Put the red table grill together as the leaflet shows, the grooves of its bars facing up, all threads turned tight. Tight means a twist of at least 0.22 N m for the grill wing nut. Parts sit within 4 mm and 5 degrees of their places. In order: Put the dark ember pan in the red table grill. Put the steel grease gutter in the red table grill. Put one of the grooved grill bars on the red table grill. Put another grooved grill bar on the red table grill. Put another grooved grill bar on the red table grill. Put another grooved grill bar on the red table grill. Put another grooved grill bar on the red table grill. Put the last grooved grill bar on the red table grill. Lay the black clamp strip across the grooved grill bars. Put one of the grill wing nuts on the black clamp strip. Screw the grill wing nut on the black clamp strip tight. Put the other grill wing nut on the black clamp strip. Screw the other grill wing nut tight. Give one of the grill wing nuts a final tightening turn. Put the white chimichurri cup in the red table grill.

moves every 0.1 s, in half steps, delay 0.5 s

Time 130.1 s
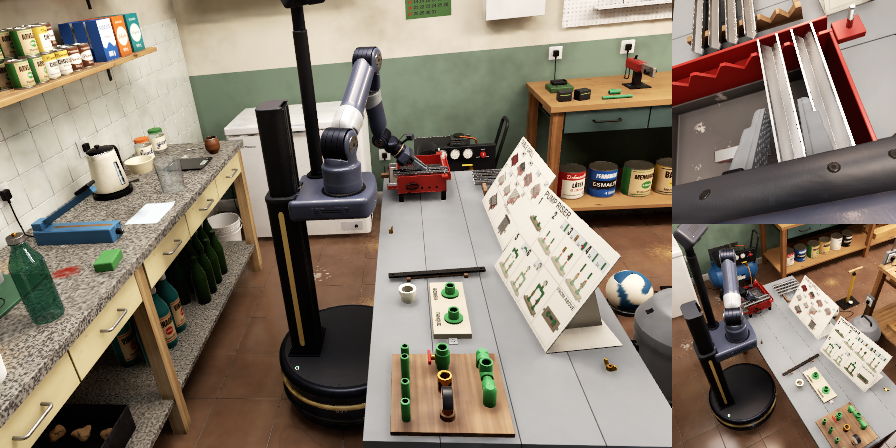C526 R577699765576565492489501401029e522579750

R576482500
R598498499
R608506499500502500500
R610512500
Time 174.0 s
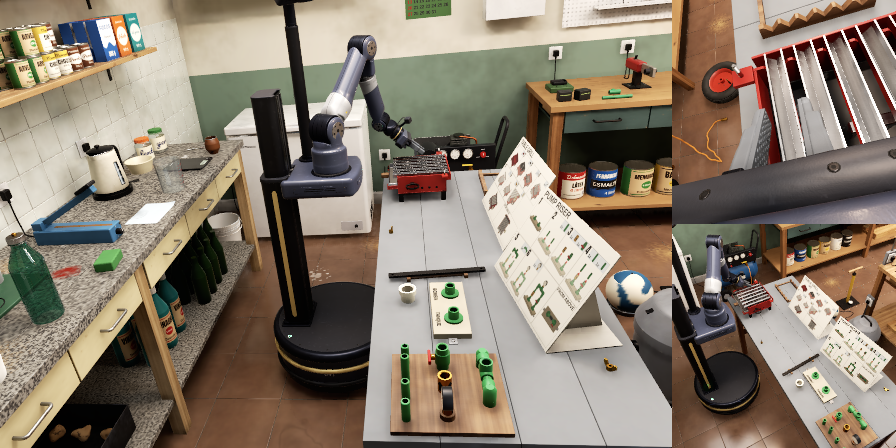C526 R580691802576564492489501401029e519573789

R514466396503504510500
R516468398501504509500
R517472397501502509500
R519476396503500508500
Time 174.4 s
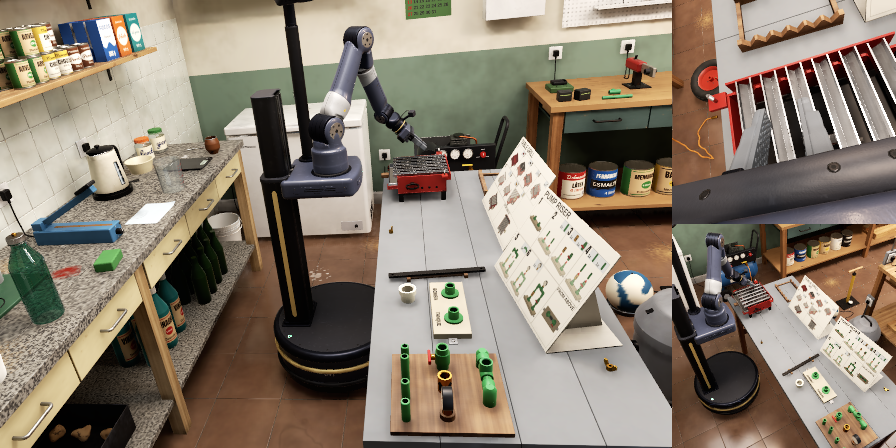C526 R581682786571570490487499401029e516563775

R519482396502500506500
R518488394502500506500
R515494394502500506500
R509500393502498506500
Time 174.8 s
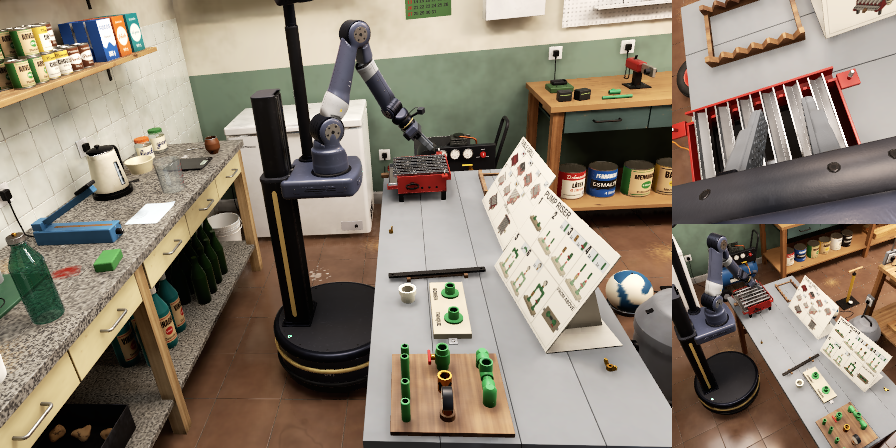C526 R584675764565575490486499401036e513556757

R504506392502498506500
R498512391502498506500
R489516392502498506500
R483516397503498505500
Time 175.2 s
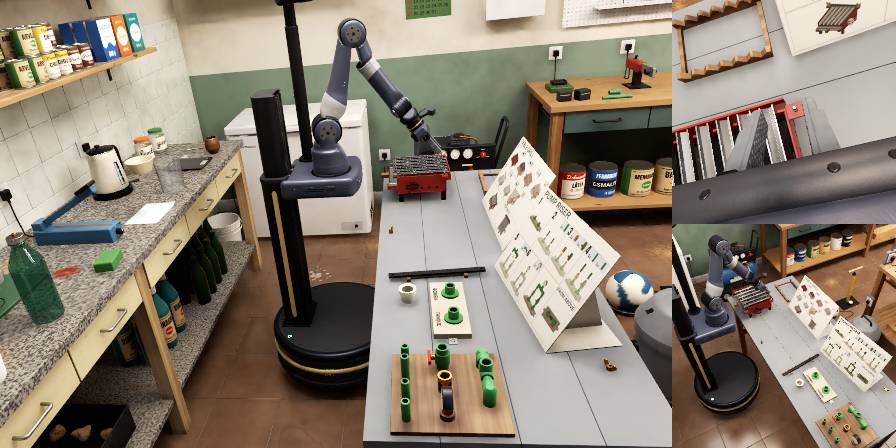C526 R588672741561579492486500401036e510553744

R477518399505498504500
R469520399505498504500
R463524401507498503500
R459524404506498501500
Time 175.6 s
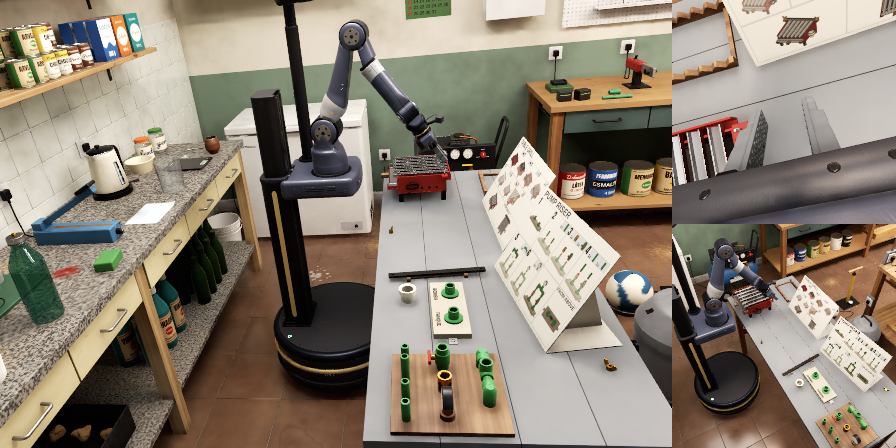C526 R589673717558582494488502401036e511554733

R455526407507498500500
R453528411507498500500
R450528410506498498500
R448528414504500495500
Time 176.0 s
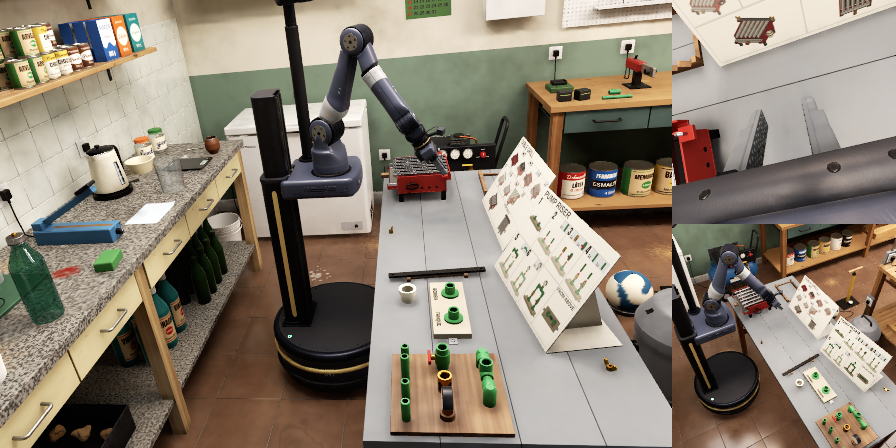C526 R583678695555583499490505401036e513557720

R446530414505500494500
R446530414504498492500
R444532415503498493500
R444532415501500492500
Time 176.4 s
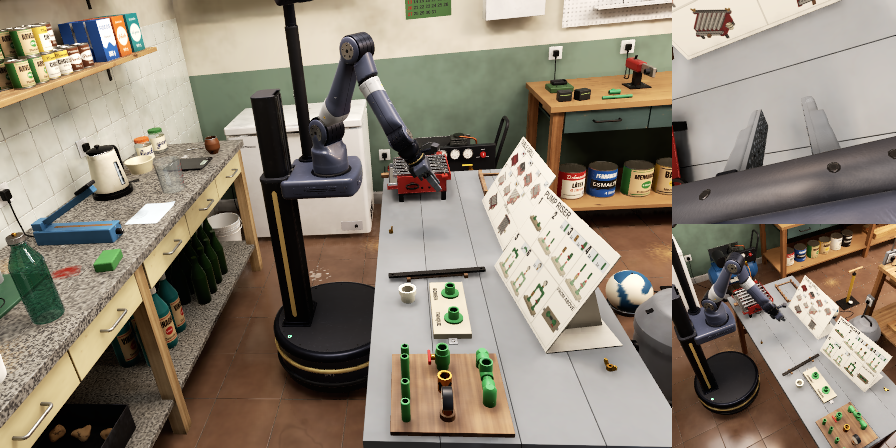C526 R574684674555583505492511401036e512562705

R443530417500502490500
R441532417497500490500
R441532417496500491500
R439532418493502490500
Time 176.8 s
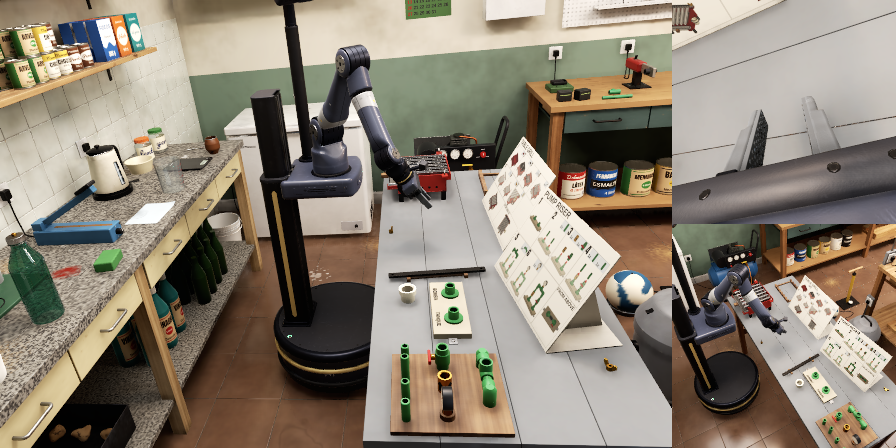C526 R562690655560580508494515401036e508569689

R437532419493502490500
R437532419491500491500
R435532419489500491500
R433532423489500491500
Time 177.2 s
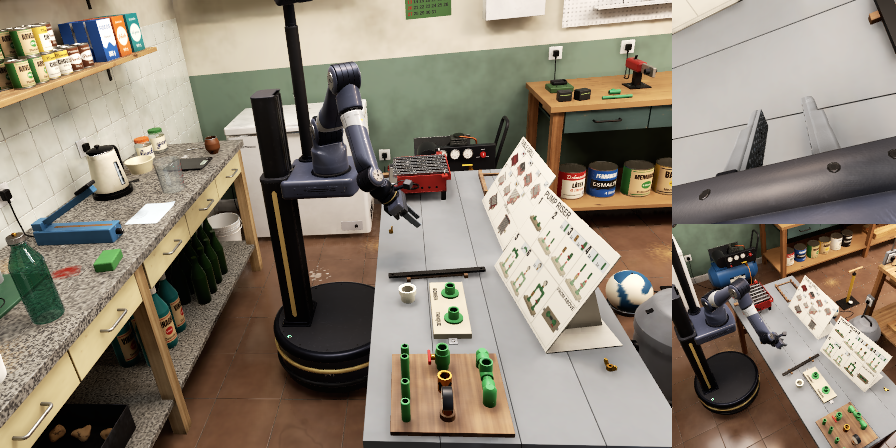C526 R549698636565575508496515401036e499579674

R435532426487502492500
R445526441489502495500
R457518457492502496500
R477510477
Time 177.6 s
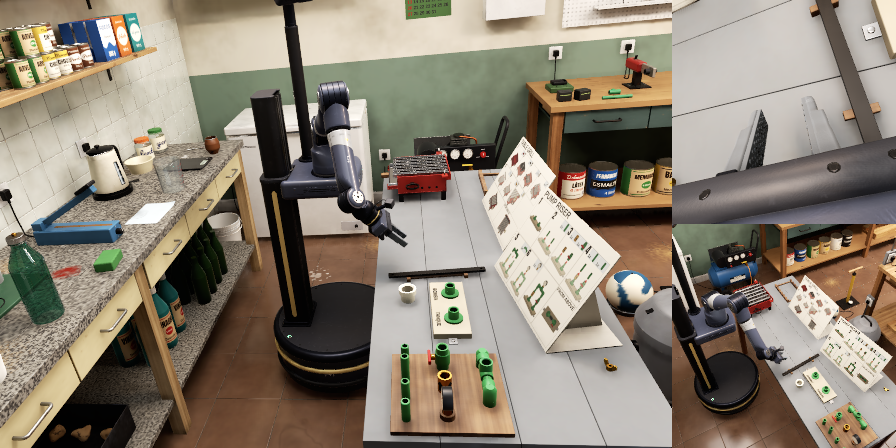C526 R535705618570571504496509401036e489591663

R494504495497500500500
hold
hold
hold
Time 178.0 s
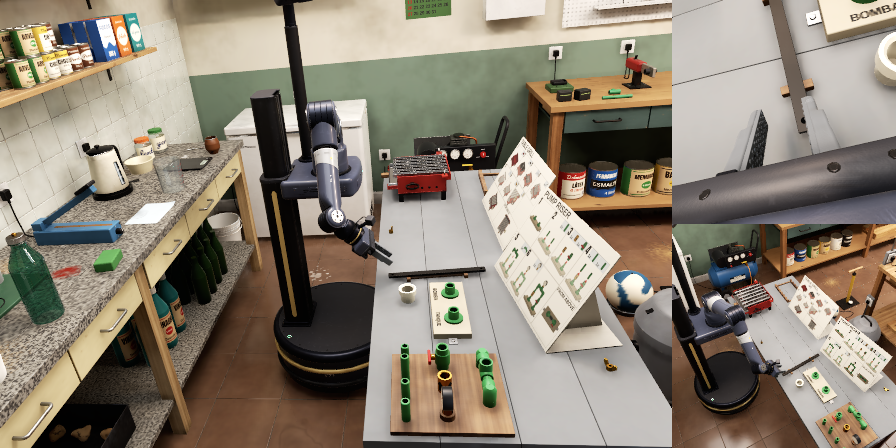C526 R522711604574567498496502400036e479603656

hold
R502498503
hold
R501498504
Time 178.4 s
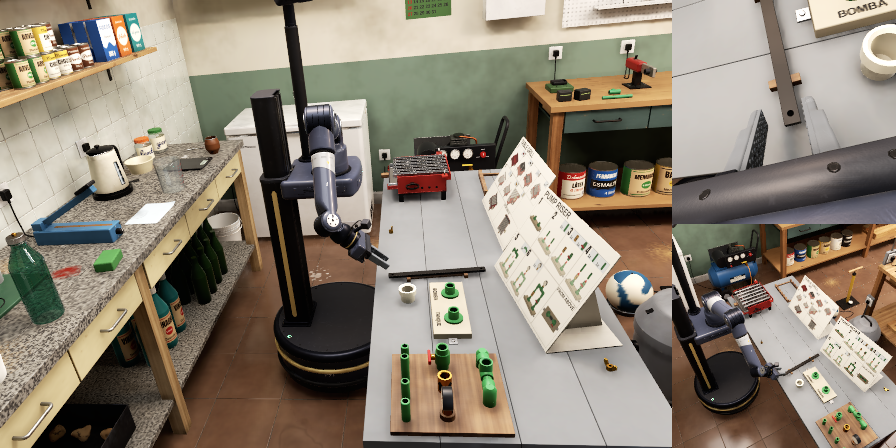C526 R520712602574567497496500400036e477606655

hold
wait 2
R522500499
R546502499
R568504498
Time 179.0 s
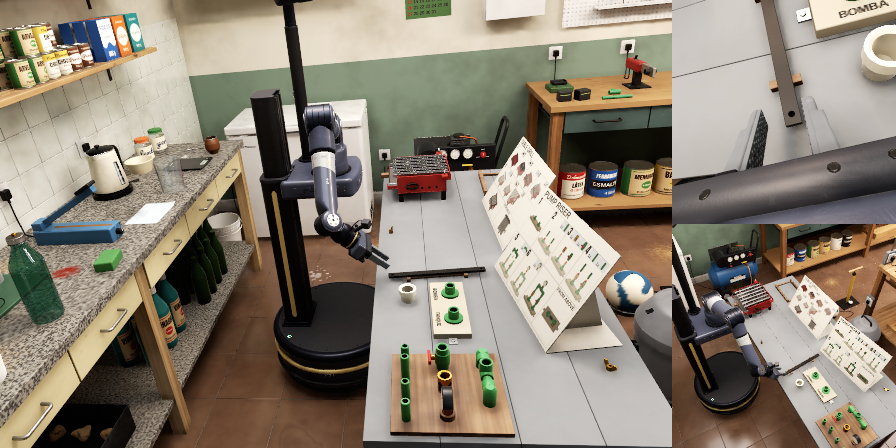C526 R520712602574567497496500400036e477606655

R579504497
R585506496
R588506496
R588506496500502500500
R584504497
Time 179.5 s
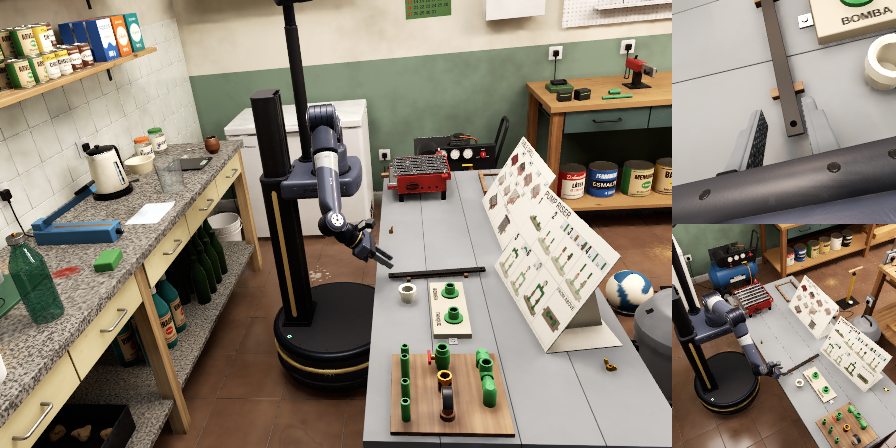C526 R525712602574567497496500400036e480606655

R570504499
R553502499
R527500500
R508498501
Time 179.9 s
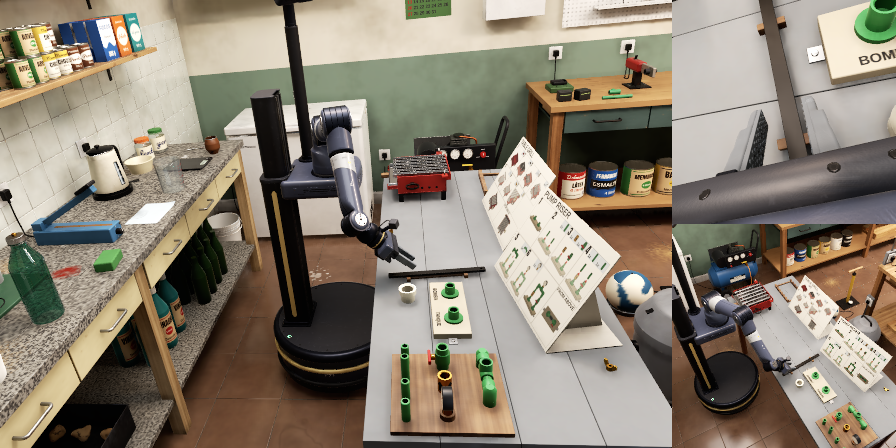C526 R543714600574567497496500400036e491609655

hold
hold
hold
hold
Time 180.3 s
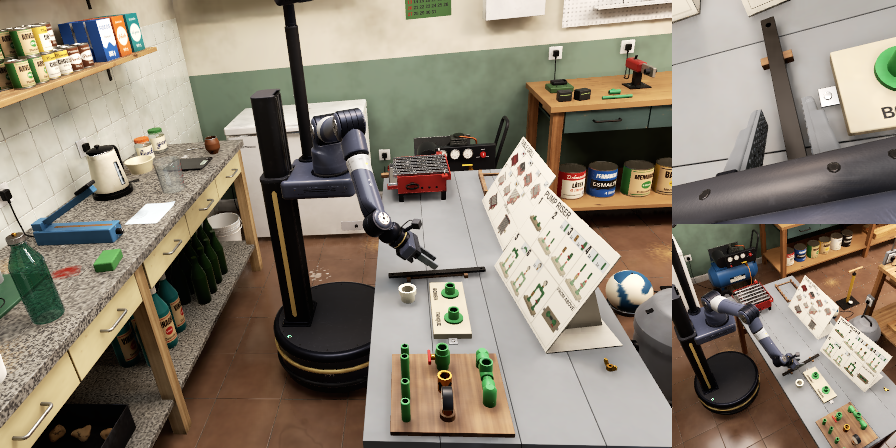C526 R559715600574567497495501400036e501613656

hold
R498498501
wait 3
R500506503
R501514504
R503522505
R502524503
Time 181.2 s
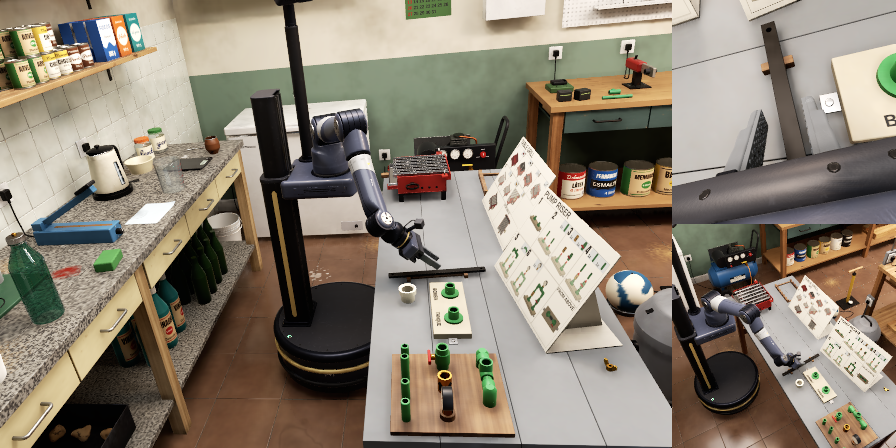C526 R560715600574567497495500400036e501613656

R502526503
R501524502
R501520502
R501514502
R501506502
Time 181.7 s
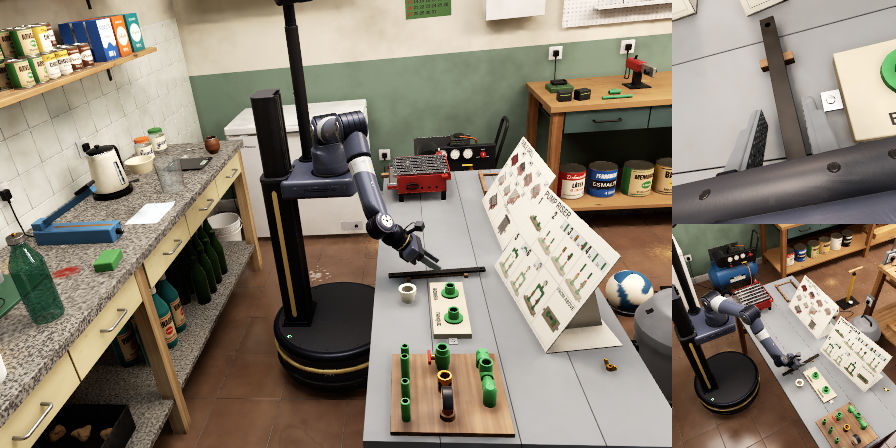C526 R560718600574567497495501400036e501615656

hold
hold
R498498501500500500464
hold
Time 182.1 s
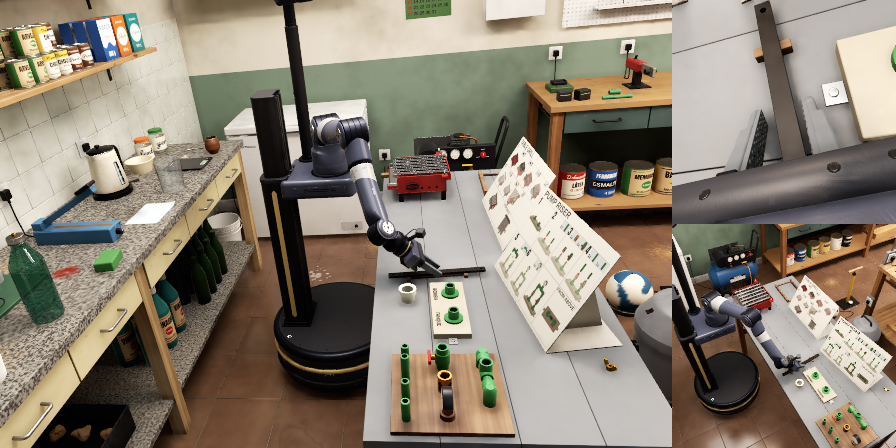C526 R560724600574567497495501400036e502620655

hold
hold
hold
hold
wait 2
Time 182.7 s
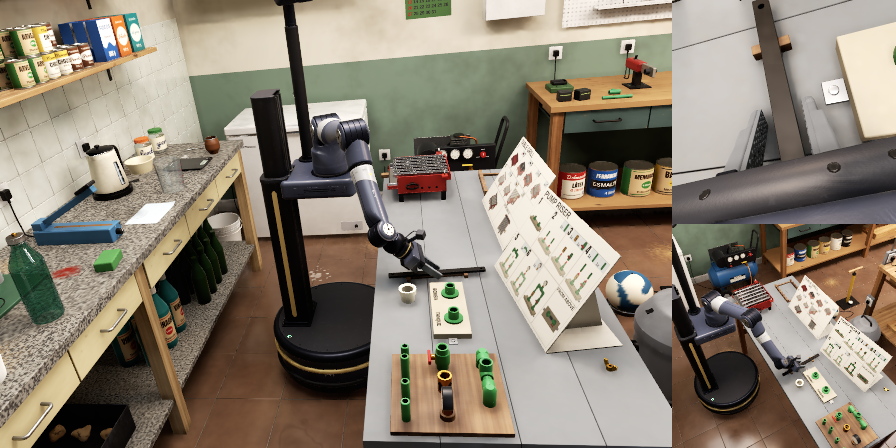C526 R561725600574567497495501400036e502621654

hold
hold
R501490502
R501480502
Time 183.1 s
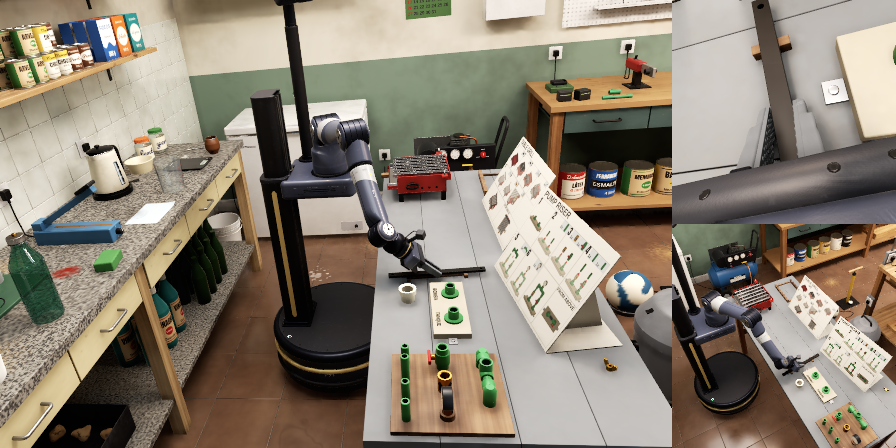C526 R561725600574567497495501400020e502621654

R502464506
R503452515499498498500
R512446538499492498500
R521450561500486500500
R529454582500482500500
R533458597500478500500
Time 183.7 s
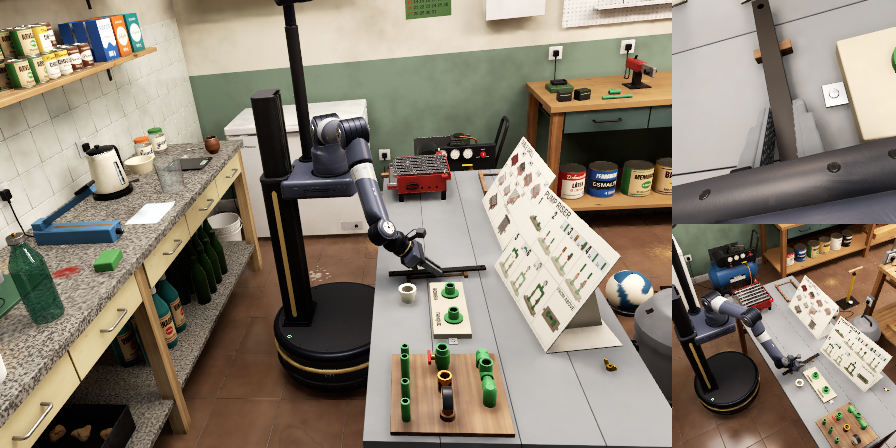C526 R561722600574567497495501400020e502619655

R534460603500478500500
R533462604500476500500
R530464604502476499500
R530466604502476499500
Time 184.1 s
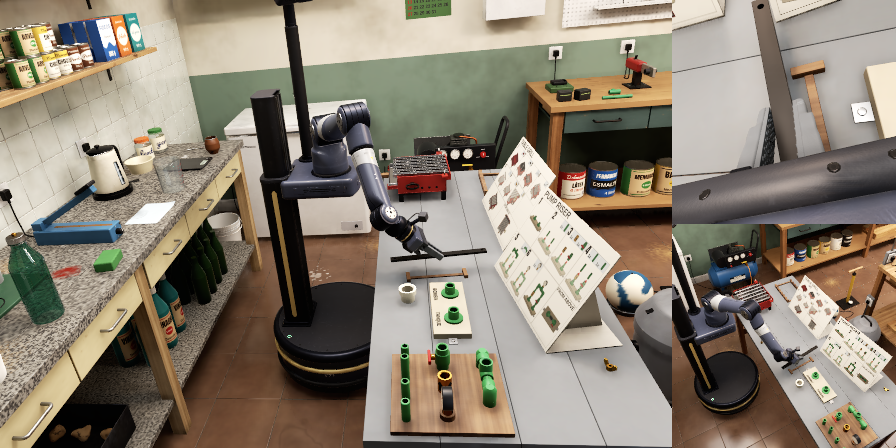C526 R564712610574567502502500400020e504608658

R530466607500476500500
R528468608500476500500
R526470609502476499500
R525472607502476499500
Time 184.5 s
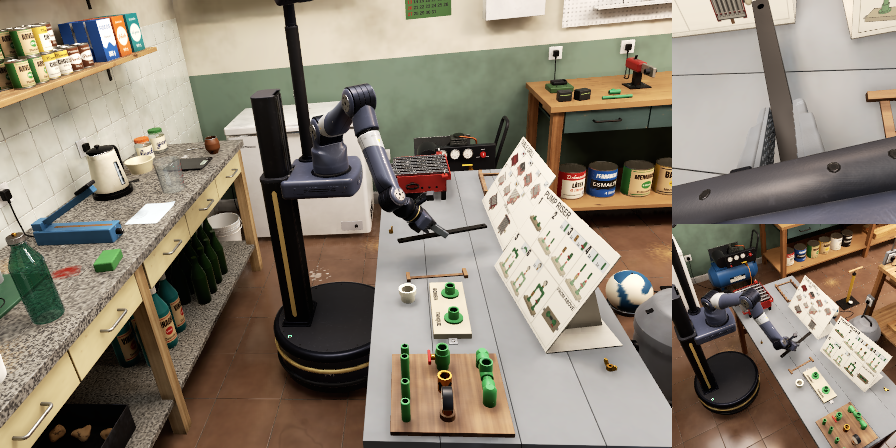C526 R572704632573567514519500402020e509596666

R523474604502476499500
R522476607499476498500
R521478608499476498500
R520478606502474499500
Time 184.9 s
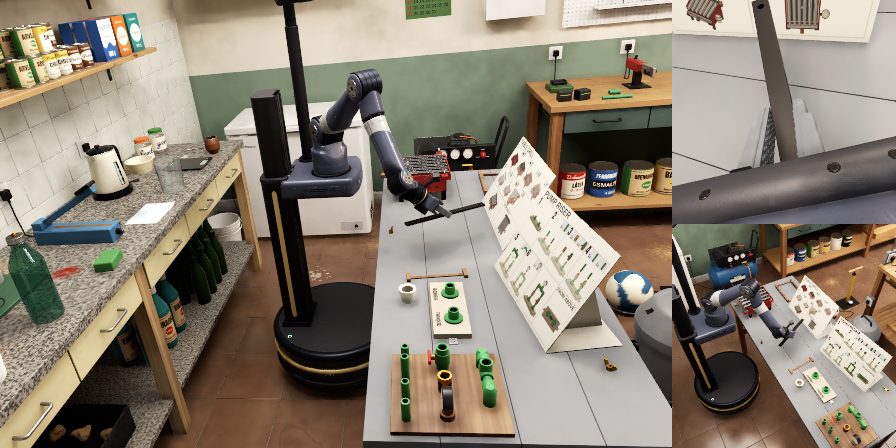C526 R579698655569567527536500407020e515587675

R518478608503474500500
R516480609500474500500
R516482609500474500500
R515482610502474499500
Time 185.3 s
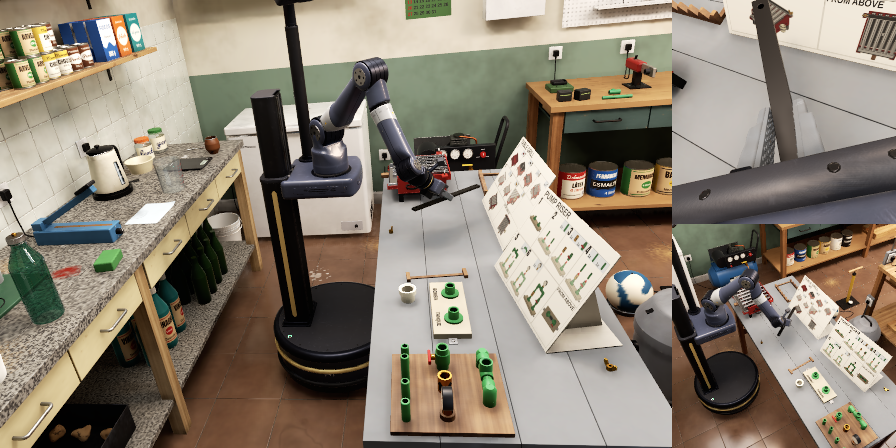C526 R584693678563567538552499415020e521580685

R514484608502474499500
R514486608500472500500
R511488608500472500500
R509490609502472499500
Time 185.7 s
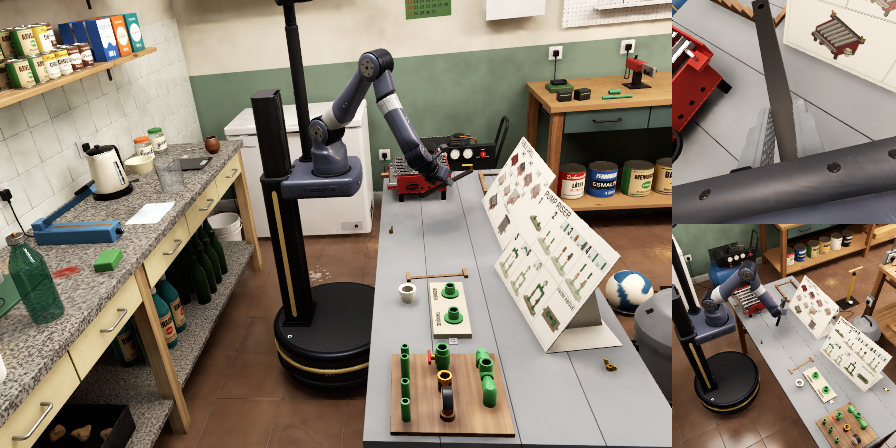C526 R588689702554567550568500427020e527575696

R509492609502472499500
R510494606502470499500
R508498607500470500500
R507502606500470500500
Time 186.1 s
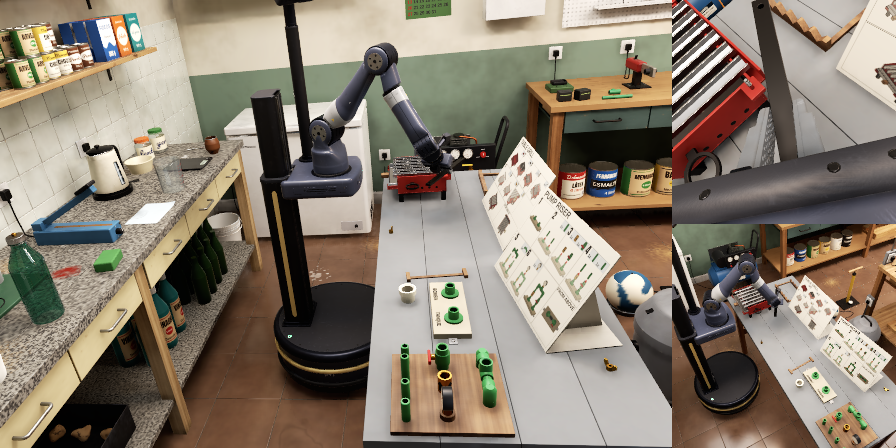C526 R592687726543567560581500442020e532573708

R507506606502470499500
R505508600502470499500
R503508584502474499500
R501506563502482499500
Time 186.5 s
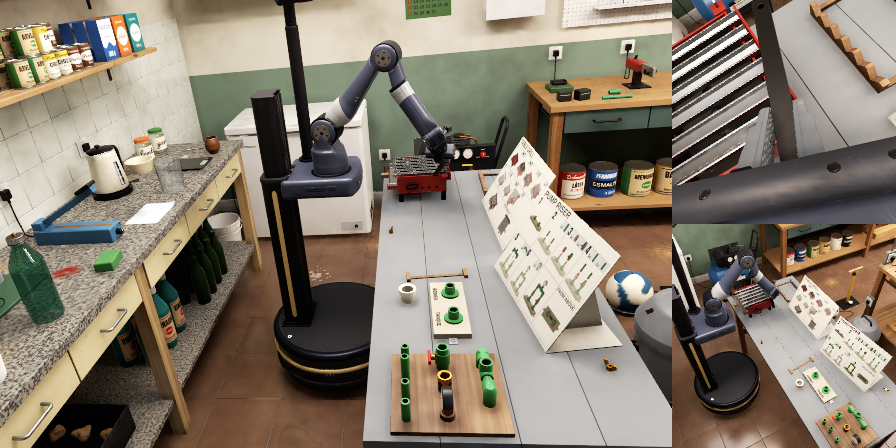C526 R595686750529567568592500461020e538573721

R500502532500490500500
hold
R499496498502500499500
hold
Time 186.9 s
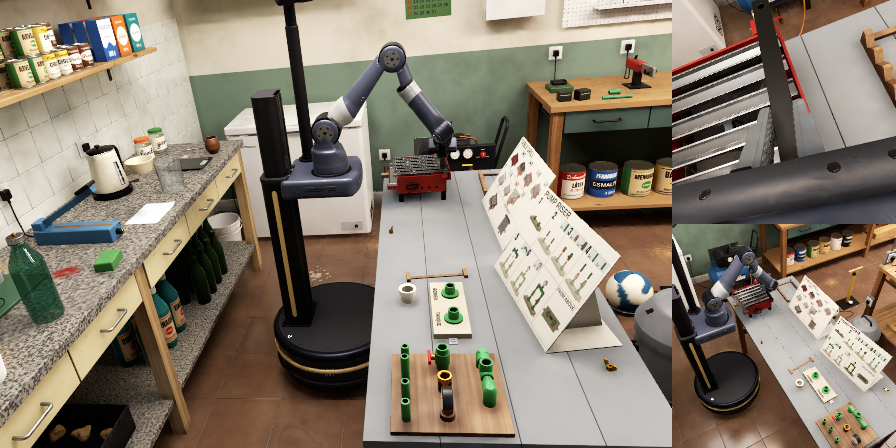C526 R596688773512567573599500483020e544576733

hold
hold
hold
R498496497
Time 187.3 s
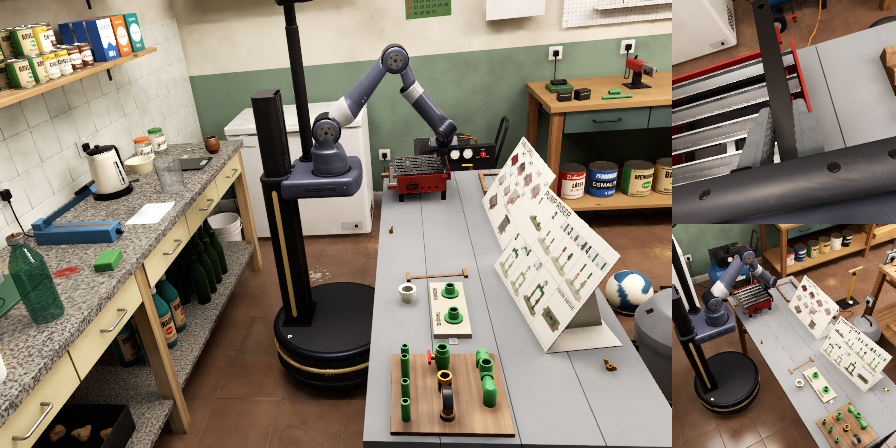C526 R597689779508567574599500490020e546578738

R497496495
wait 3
R500504497496500501500
R502510499493500500500
R501508502494500499500
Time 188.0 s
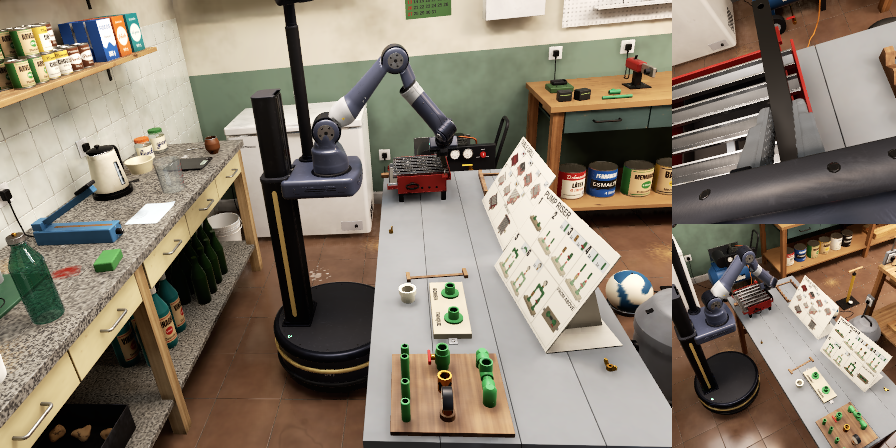C526 R596689779508567574599500489020e546578738

R498502504
R500500500
hold
R500498493
R497498492
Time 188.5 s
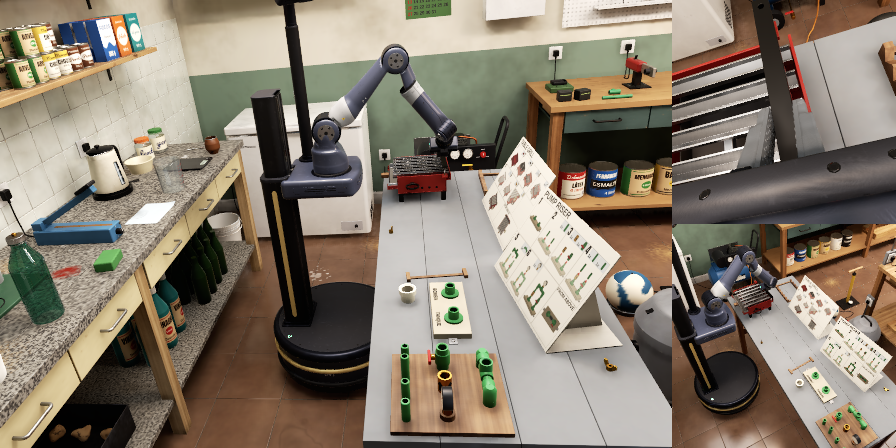C526 R597690779508569572599500489020e547579738

R495498493
R495498496498500501500
R494500499
R494500502
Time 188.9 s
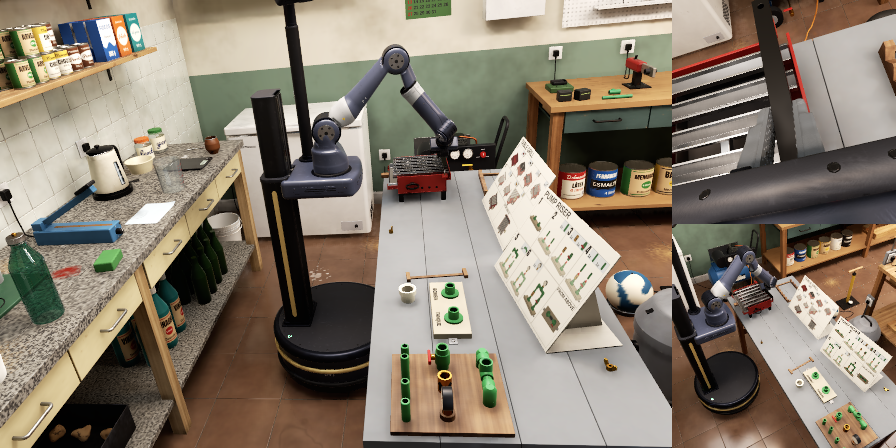C526 R597691779508570571599500489020e547579739

R494500502
R497500502
R498500501502500499500
R502504499504500499500
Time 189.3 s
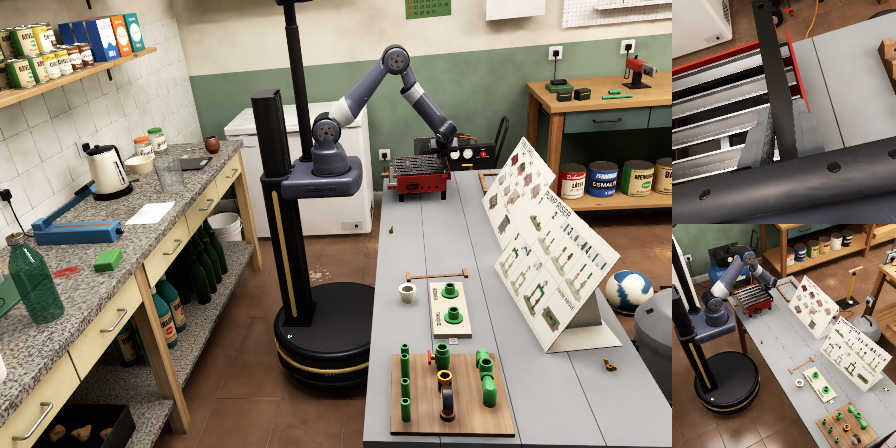C526 R597691778508570571599500489020e547579738

R503504498504500499500
R505502497
R503500498502502499500
R499500498
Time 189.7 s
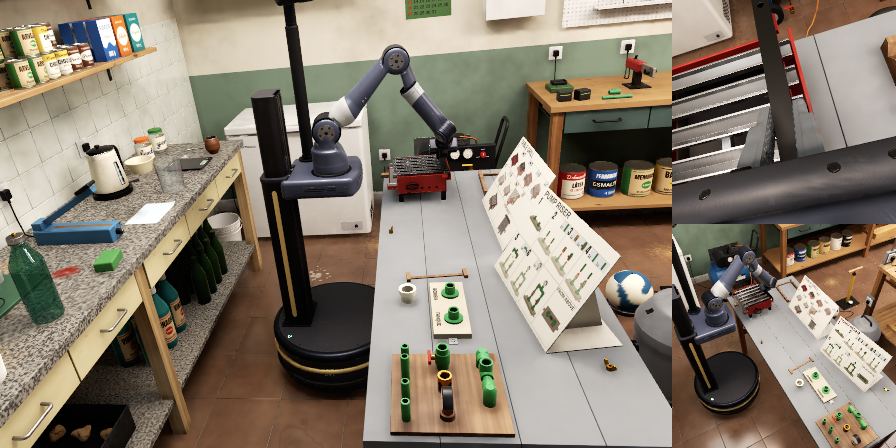C526 R596692779507570571599500489020e547579739

R494500499
R493500500
hold
R497498500
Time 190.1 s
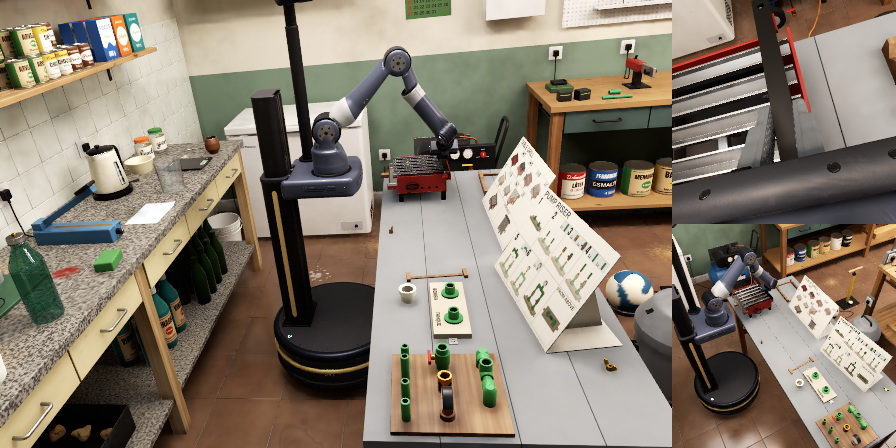C526 R597693779507569572600500490020e549581738

R499498498
R500498497
hold
hold
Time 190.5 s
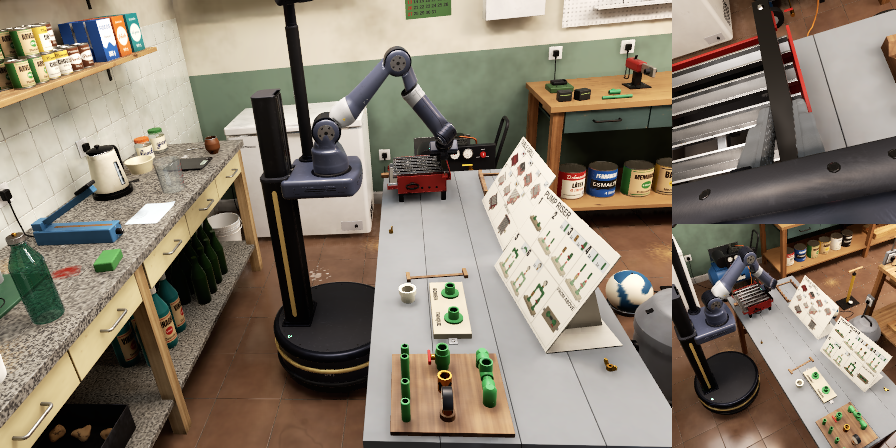C526 R597694779508569572599500489020e548581738

R503500500
R504502502
R500502497502500499500
R497502495
R496502498502500499500
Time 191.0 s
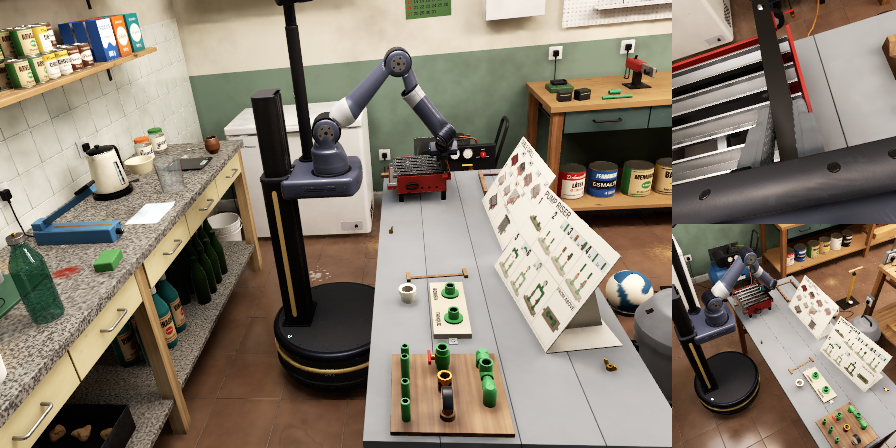C526 R597694779508568572599500489020e549581738

R497500502502500499500
R500500500502500499500
R504498495
R502500496503500500500
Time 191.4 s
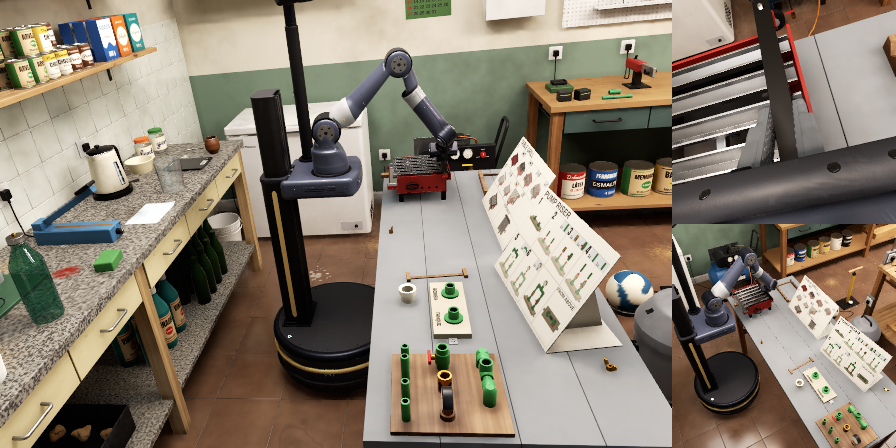C526 R597695779508568573599500489020e549582738

R502502499
R500506500
R500504500
R500502500
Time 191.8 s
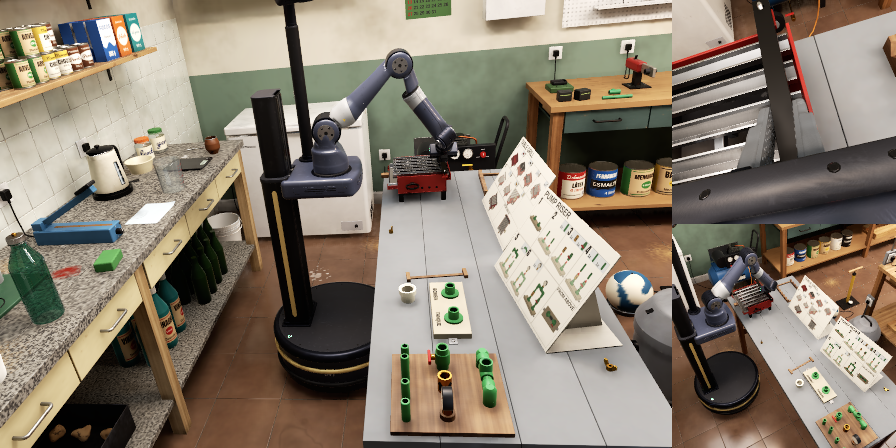C526 R597696779508567574599500489020e550583738

hold
hold
R500504500502500499510
hold
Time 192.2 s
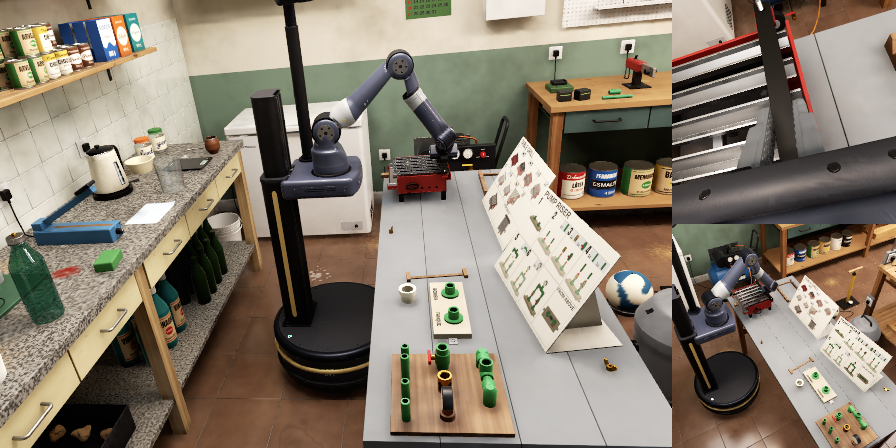C526 R597697779508567574599500489020e551584738

hold
hold
hold
hold
R502494499
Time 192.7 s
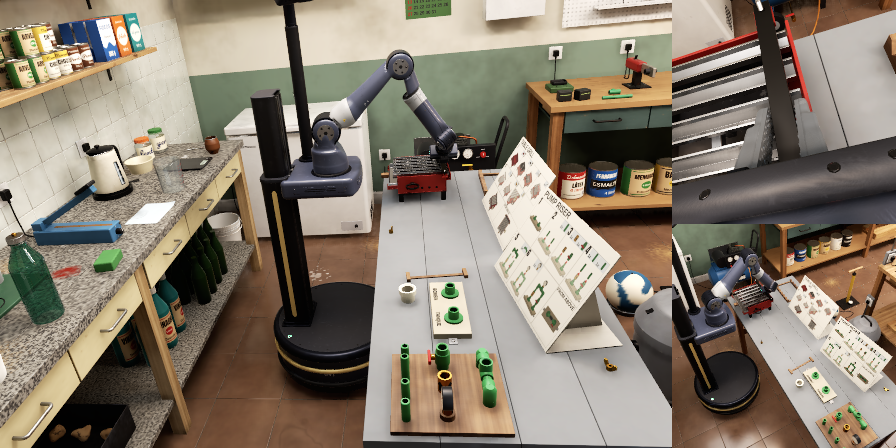C526 R596697779508566574599500490026e551584737

R500486497
R498474494
R497464492
R496456491498504501500
R493454487500508503500
R488464484500514507500
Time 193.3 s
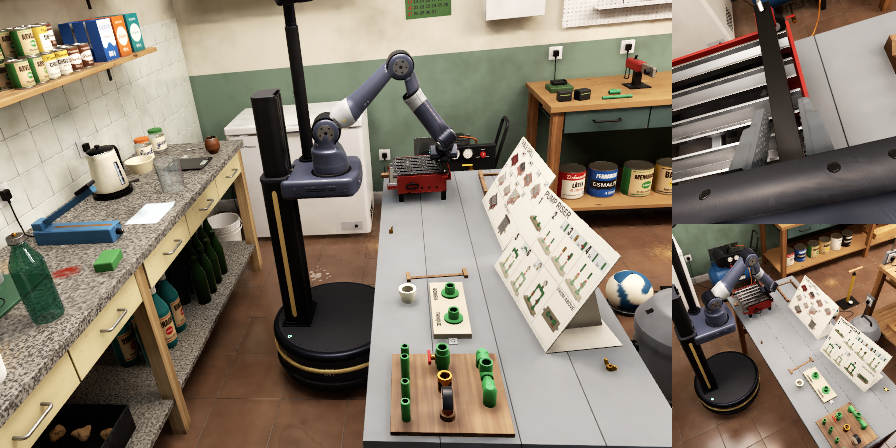C526 R597697779508566575599500489030e551584737

R483476480501522512500
R482484478502530513500
R483488476502534513518
R484494474502534516500
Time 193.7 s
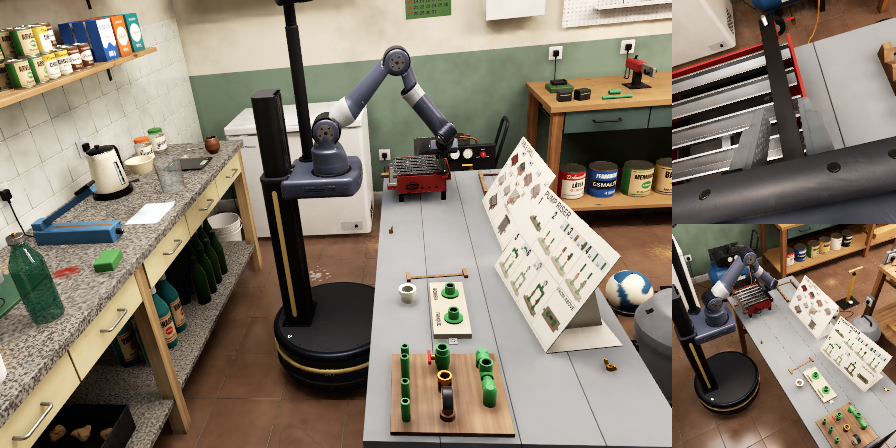C526 R597690778509566574599500488030e547579737

R486494473502534516500
R489496471502536513500
R491496470502536513500
R492498469502536513500
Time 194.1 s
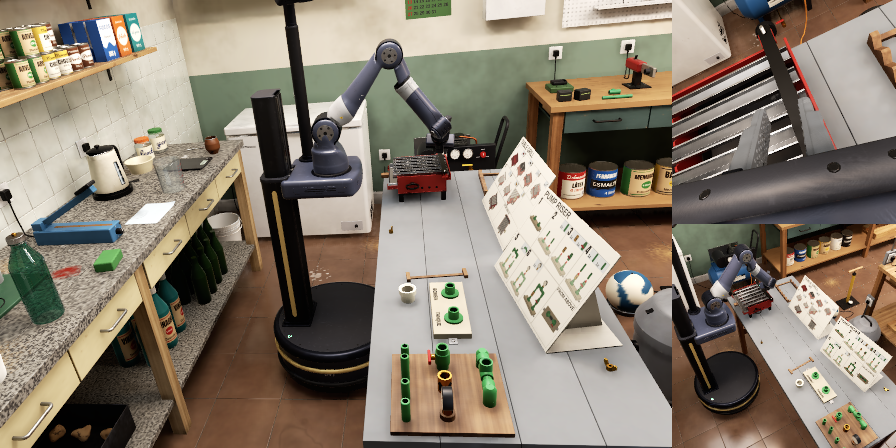C526 R594684774516567573596508473030e541573735

R491498467502536513500
R492500464502536513500
R494500465502536513500
R496502464502536513500
